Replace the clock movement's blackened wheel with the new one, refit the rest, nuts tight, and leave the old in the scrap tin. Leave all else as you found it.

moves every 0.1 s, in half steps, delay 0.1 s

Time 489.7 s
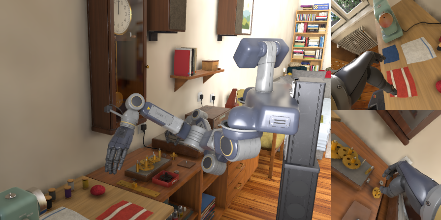C514 R515649657481596520412474540028t515525625i523568626m506568625r490540566l478539560e564648576 L456616510493599514532489594096t515512623i521394624m504394625r487393622l472396602e536601538

R523542516511500509500
R508526504
R502508499
hold
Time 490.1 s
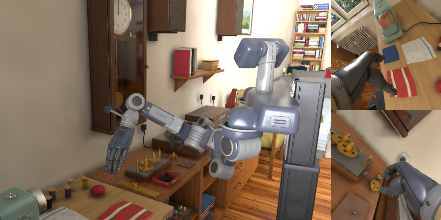C514 R518655659477594525413468538028t515525625i523568626m506568625r490540566l478539560e570651574 L456616510493599514531489594096t515512623i521394624m504394625r487393622l472396602e536601538

hold
R492512506487500487500
R484526516473500474500
R482532519467500469500
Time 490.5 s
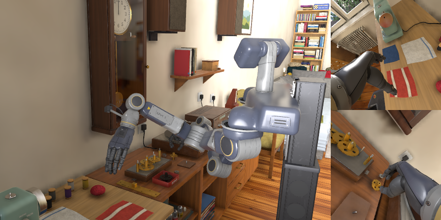C514 R517658660483597518411477540028t515525625i523568626m506568625r490540566l478539560e567650576 L456616509493599514532489594096t515512623i521394624m504394625r487393622l472396602e536601538

R484534516468500471500
R491530508482500483500e470474527
R499526503496500493500t500505500i500495500m500497501
R501516497t500506500i500494500m500496501
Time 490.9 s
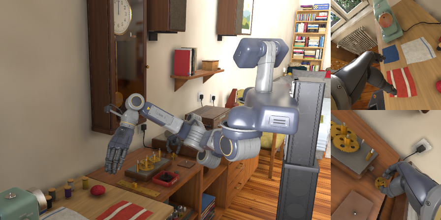C514 R515666663500600500409500542026t515526625i523567626m506568625r490540566l478539560e556642585 L456616510493599514532489594096t515512623i521394624m504394625r487393622l472396602e536601538

Ri500494500m500495500
R501498497t500505500i500494500m500494500
Rt500505500i500494500m500494500
Rt500505500i500494500m500495500
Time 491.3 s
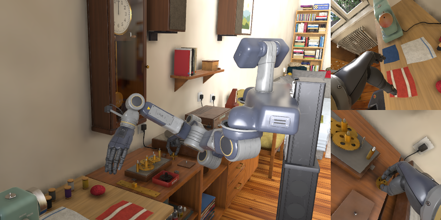C514 R515667663500600500409500542014t515532625i523561626m506562626r490540566l478539560e557642585 L456616510493599514532489594096t515512623i521394624m504394625r487393622l472396602e536601538

Rt500505500i500493500m500494500
Rt500500499i500496500m500494500
Ri500499499m500494499
Rt501505499i500496499m500499499
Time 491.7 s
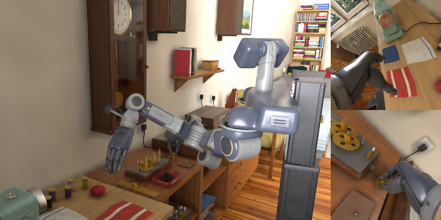C514 R515667663500600500409500542007t514533625i524555626m506556626r490540566l478539560e557642585 L456616510493599514532489594096t515512623i521394624m504394625r487393622l472396602e536601538

Rt501511497i499495498m500499498r500500499l501501498
Rt501511498r500500497
Rl501500497
Rt501508498m500497498r500500497l500500497
